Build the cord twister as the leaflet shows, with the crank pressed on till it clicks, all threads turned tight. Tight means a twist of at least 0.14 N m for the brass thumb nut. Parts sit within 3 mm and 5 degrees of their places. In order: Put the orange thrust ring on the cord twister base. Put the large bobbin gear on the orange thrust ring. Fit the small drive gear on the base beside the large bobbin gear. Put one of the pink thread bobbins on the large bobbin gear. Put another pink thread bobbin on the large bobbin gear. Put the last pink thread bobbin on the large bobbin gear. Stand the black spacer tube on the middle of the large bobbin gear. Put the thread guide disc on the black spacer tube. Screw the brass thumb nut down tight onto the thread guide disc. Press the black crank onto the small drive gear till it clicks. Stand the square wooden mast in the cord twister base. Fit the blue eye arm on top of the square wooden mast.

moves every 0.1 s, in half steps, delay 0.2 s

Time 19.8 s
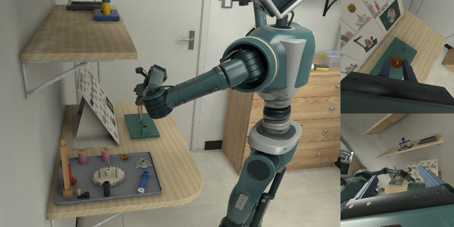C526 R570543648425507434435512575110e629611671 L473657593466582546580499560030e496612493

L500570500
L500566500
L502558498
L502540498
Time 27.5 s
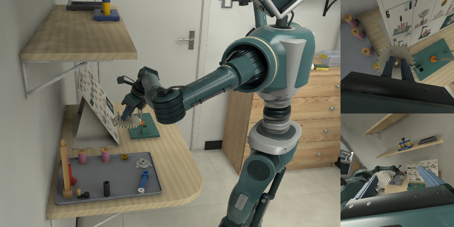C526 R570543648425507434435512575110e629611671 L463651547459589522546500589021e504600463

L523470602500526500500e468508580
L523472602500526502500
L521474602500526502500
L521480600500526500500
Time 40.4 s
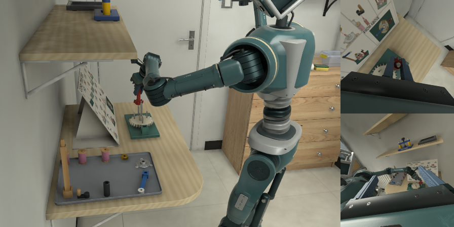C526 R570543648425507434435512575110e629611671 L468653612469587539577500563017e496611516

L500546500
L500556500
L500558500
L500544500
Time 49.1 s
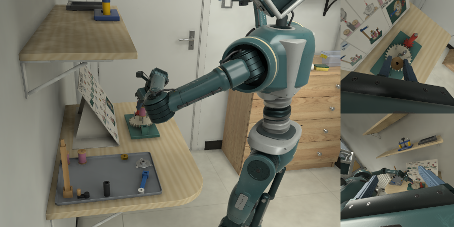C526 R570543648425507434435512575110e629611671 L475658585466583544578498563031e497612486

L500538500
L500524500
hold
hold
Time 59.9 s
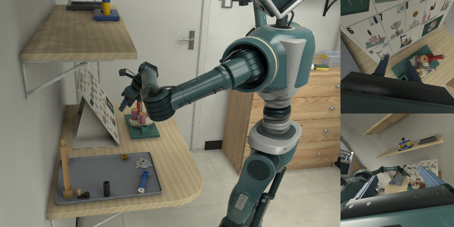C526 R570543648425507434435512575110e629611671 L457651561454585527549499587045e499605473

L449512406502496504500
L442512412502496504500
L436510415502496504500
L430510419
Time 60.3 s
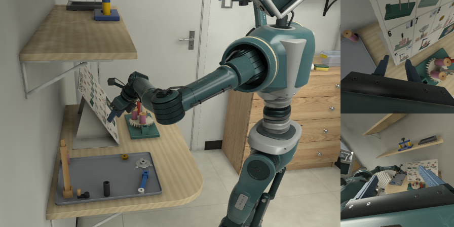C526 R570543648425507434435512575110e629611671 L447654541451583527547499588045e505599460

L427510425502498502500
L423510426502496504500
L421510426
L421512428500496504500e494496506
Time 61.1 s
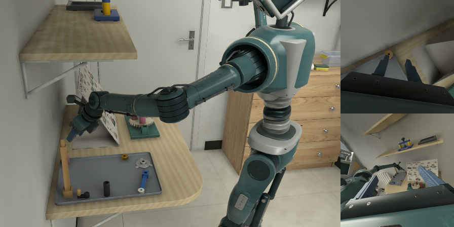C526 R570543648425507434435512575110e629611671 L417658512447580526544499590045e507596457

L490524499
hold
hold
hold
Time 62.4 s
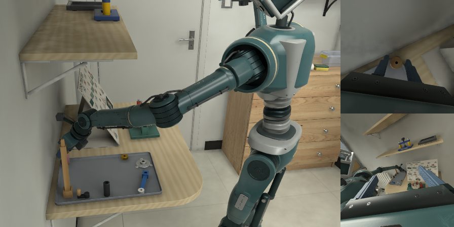C526 R570543648425507434435512575110e629611671 L408674511446580526543499591045e503606468

L500500500
L500498498500500500460
L500498500500500500460
L500500500500500500460
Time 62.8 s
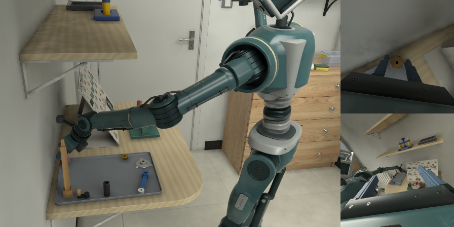C526 R570543648425507434435512575110e629611671 L408676511446580526543499590045e503606468

L500500500500500500467
hold
hold
hold
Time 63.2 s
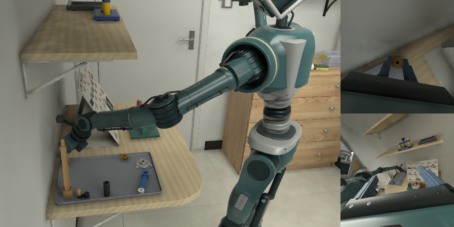C526 R570543648425507434435512575110e629611671 L408675511446580526543499590030e503606468

hold
L504482500
L512462503500502500500
L535444519500512500500
L557440538500524500500
L574446553500532500500
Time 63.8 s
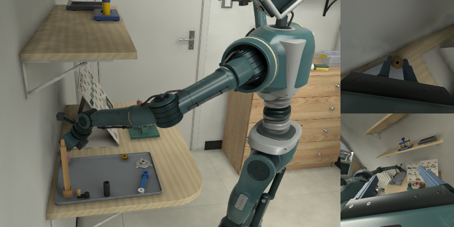C526 R570543648425507434435512575110e629611671 L410670511446580527544499590030e504603463

L582454562500536498500
L583458566500538498500
L583458566502540498500
L583460566502540500500
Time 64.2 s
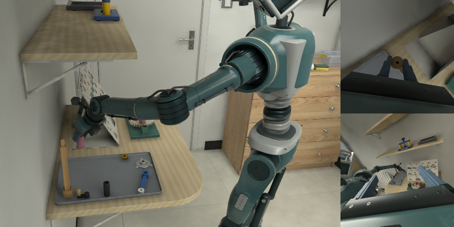C526 R570543648425507434435512575110e629611671 L424660521452580537561500579030e507598457

L581462568500538500500
L577460570500538500500
L571460569500538498500
L567460571500538498500
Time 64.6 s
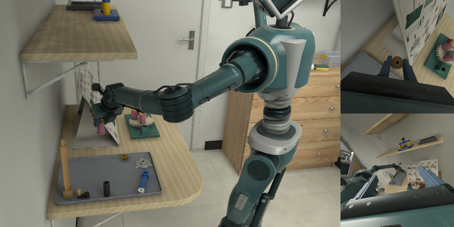C526 R570543648425507434435512575110e629611671 L443651537466580550582500557030e509594453

L563460573500538500500
L559458574500538500500
L555460574500536498500e473506536
L551460576502536498500
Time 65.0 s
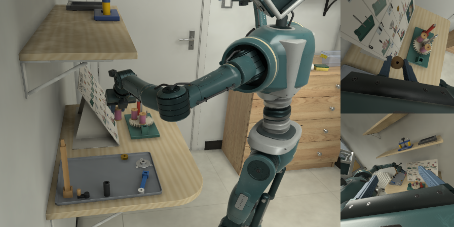C526 R570543648425507434435512575110e629611671 L457642552481580557595500531030e506595458

L547460578502538500500
L540460579500538500500
L536460579500536500500
L534464581500538500500
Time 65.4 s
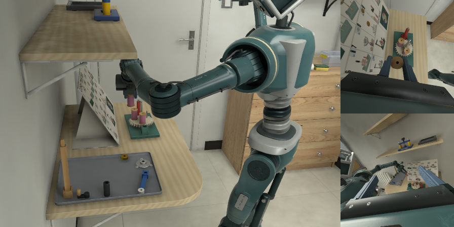C526 R570543648425507434435512575110e629611671 L468634568498580560600499504030e499597469

L532474581500538500500
L532492581500536500500
L530512578500534500500
L527548568502530500500
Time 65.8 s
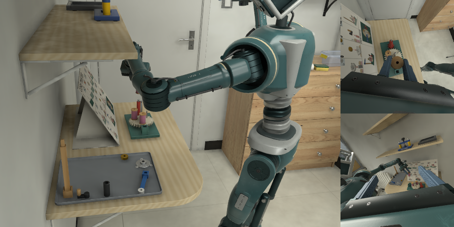C526 R570543648425507434435512575110e629611671 L475627585515580558597499476030e493599487

L522578554502526500500
L514600533500516500500
L507602517500508500500
L502584506
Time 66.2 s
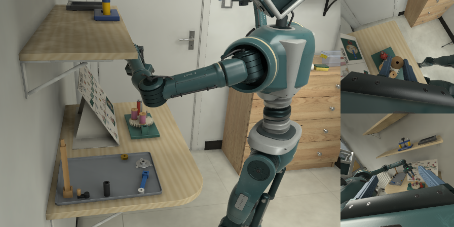C526 R570543648425507434435512575110e629611671 L480639598527579555590499456030e493606500

L500558502
L500528500500500502500
hold
hold
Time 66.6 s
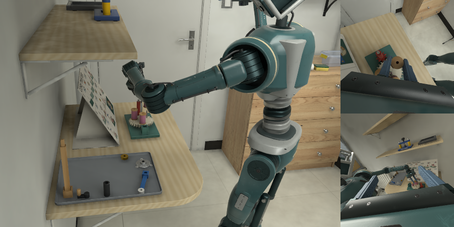C526 R570543648425507434435512575110e629611671 L481654600528579554589499455030e495611501

hold
hold
L500510498
L500518498
L500524498
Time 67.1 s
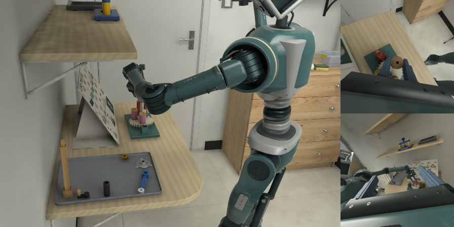C526 R570543648425507434435512575110e629611671 L481655600528579554589500455030e495611501

L500526500
L500538500
L500544500
L500538500498500500500
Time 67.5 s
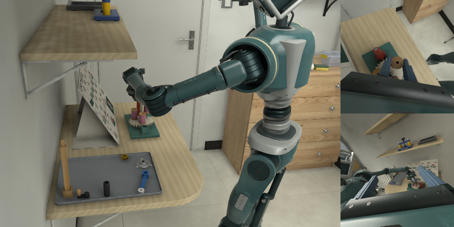C526 R570543648425507434435512575110e629611671 L481661599528579554589500455030e496614501

L502526498
hold
hold
hold
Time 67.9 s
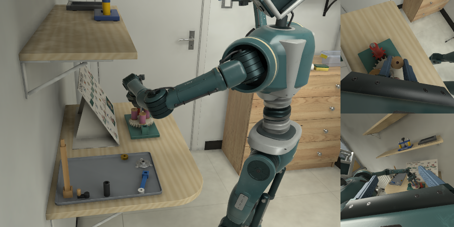C526 R570543648425507434435512575110e629611671 L481667600528580553589499455030e497616503

L502500500500500500510
hold
hold
hold
hold
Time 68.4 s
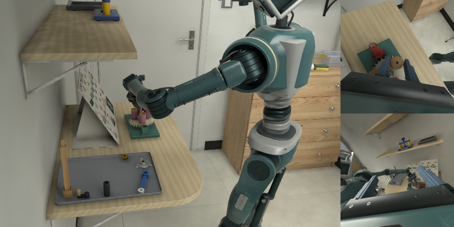C526 R570543648425507434435512575110e629611671 L481667600528580553589499454040e497616503

hold
L500482500
L500460498
L497430492500496500500
L495412482500492500500
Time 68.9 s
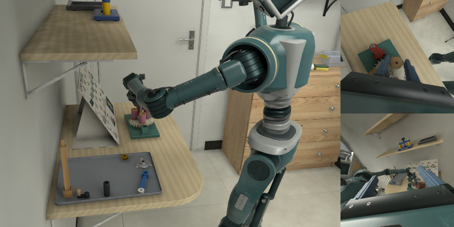C526 R570543648425507434435512575110e629611671 L481663599528580553589499455040e496614502

L493410461500486500500
L490420443500478498500
L487446427500470498500
L486472419498466498494
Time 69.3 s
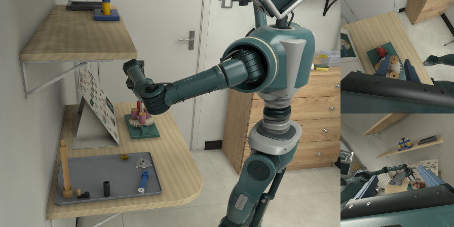C526 R570543648425507434435512575110e629611671 L480647594523580555592499462040e494609496

L484494415498464498500
L484506415500464500500
L484514413500466500500
L484514413498466498500
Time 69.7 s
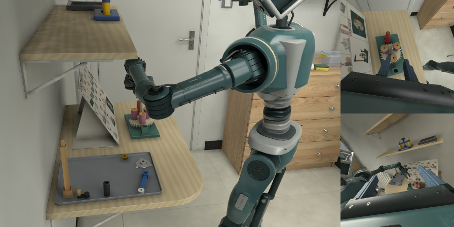C526 R570543648425507434435512575110e629611671 L476642574507580559599498490034e499602472

L484514413498464498500
L484514413498464500500
L484514413498464500500
L486514413500466500500
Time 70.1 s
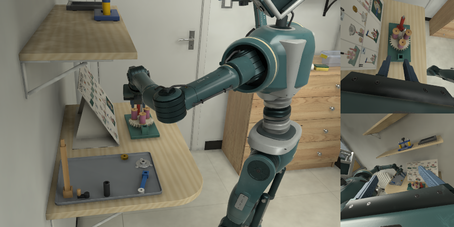C526 R570543648425507434435512575110e629611671 L473645555492581558599498516034e508595455

L486514411500466500500
L484514411498464498500
L484514411498464498500
L484514413498464500500
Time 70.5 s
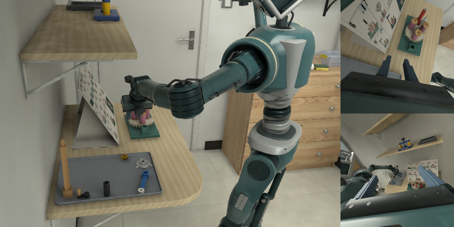C526 R570543648425507434435512575110e629611671 L470648536478581554591498541034e518585444

L484514411498464500500
L486514411498466500500
L487514409498466500500
L487514409498464500500e533468486
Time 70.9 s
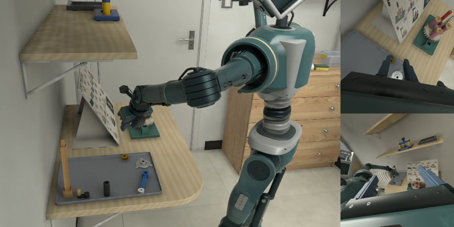C526 R570543648425507434435512575110e629611671 L467651518465582545577498564034e526574438

L487514409500464500500e533474486
L485512409500464500500
L485514407498464498500
L487514409498464498500
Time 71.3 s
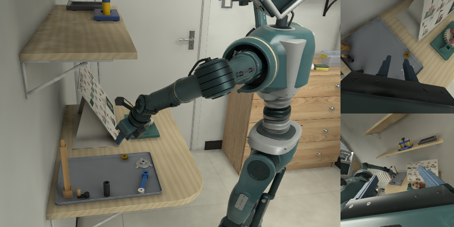C526 R570543648425507434435512575110e629611671 L464654501456582536560498580034e531569436

L487514407498464500500
L489514407498464500500
L486520411498466500500
L484528421498468500500
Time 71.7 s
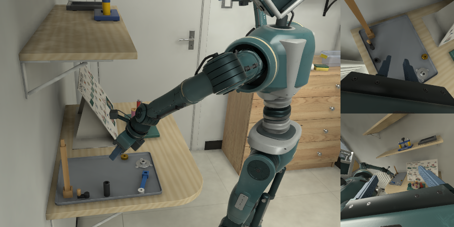C526 R570543648425507434435512575110e629611671 L461657479448583520534498594034e537564434

L486536449500478500500
L488536477500490500500
L492524493
hold
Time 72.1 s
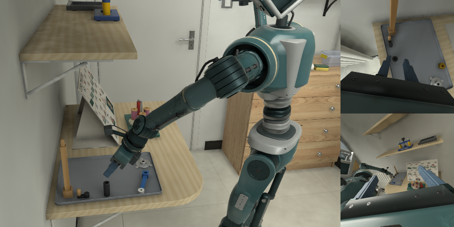C526 R570543648425507434435512575110e629611671 L458664467445583512519498598034e537568434

hold
hold
hold
L494514502
L488528505498500500500
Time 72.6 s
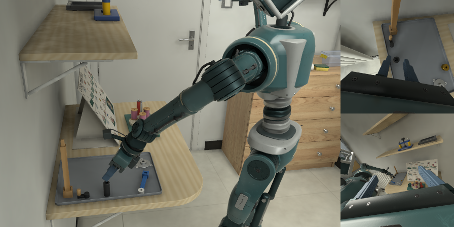C526 R570543648425507434435512575110e629611671 L458665467445583511518499598034e536569434

L486542505
L486544503498498500500
L492536501
L498524502
